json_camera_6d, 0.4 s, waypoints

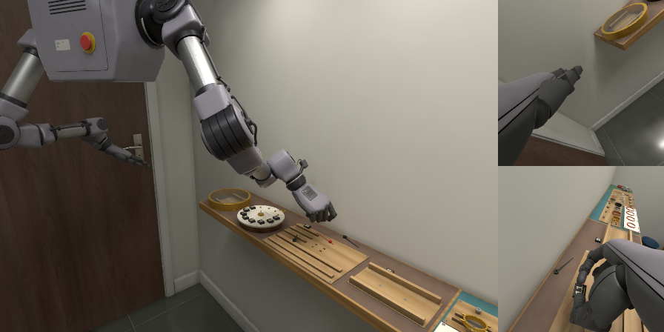R 230 171 874, 26 82 51, 64 25 -73, 7, tips 15 30 108, 22 59 110, 5 45 63, -12 43 56, -28 40 51. L -530 37 1172, 0 96 28, -83 16 -53, 29, tips 56 -104 75, 30 -143 96, 5 -153 102, -20 -145 97, -44 -123 85. Base. Camera 466, 0 -96 -28
{"right": {"position": [0.230, 0.171, 0.874], "rotation": [0.725, -0.518, 0.453, 0.637, 0.253, -0.729], "gripper": 0.007, "thumb": [0.015, 0.030, 0.108], "index": [0.022, 0.059, 0.110], "middle": [0.005, 0.045, 0.063], "ring": [-0.012, 0.043, 0.056], "little": [-0.028, 0.040, 0.051]}, "left": {"position": [-0.530, 0.037, 1.172], "rotation": [0.555, 0.231, -0.799, -0.832, 0.157, -0.533], "gripper": 0.029, "thumb": [0.056, -0.104, 0.075], "index": [0.030, -0.143, 0.096], "middle": [0.005, -0.153, 0.102], "ring": [-0.020, -0.145, 0.097], "little": [-0.044, -0.123, 0.085]}, "base": [0.000, 0.000, 0.000]}

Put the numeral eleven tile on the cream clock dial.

{"right": {"position": [0.114, 0.141, 0.990], "rotation": [0.859, -0.455, 0.233, 0.395, 0.302, -0.868], "gripper": 0.000, "thumb": [0.017, 0.038, 0.105], "index": [0.021, 0.051, 0.106], "middle": [0.005, 0.045, 0.063], "ring": [-0.012, 0.043, 0.056], "little": [-0.027, 0.040, 0.051]}, "left": {"position": [-0.530, 0.036, 1.173], "rotation": [0.555, 0.230, -0.799, -0.832, 0.157, -0.532], "gripper": 0.029, "thumb": [0.055, -0.104, 0.075], "index": [0.030, -0.143, 0.097], "middle": [0.005, -0.153, 0.103], "ring": [-0.020, -0.145, 0.097], "little": [-0.044, -0.123, 0.085]}, "base": [0.000, 0.000, 0.000]}
